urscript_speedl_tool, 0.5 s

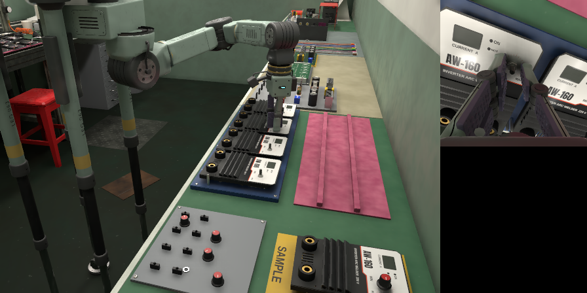R 158 411 961, 0 100 0, 8 0 -100, 17. Base. Camera 1264, 0 45 89, 100 0 0

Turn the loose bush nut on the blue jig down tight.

speedl(in_tool([0.008, 0.009, 0.000, 0.01, 0.00, -2.19]), a=5)
rq_move(219)
set_base([0.000, 0.000, 0.000])
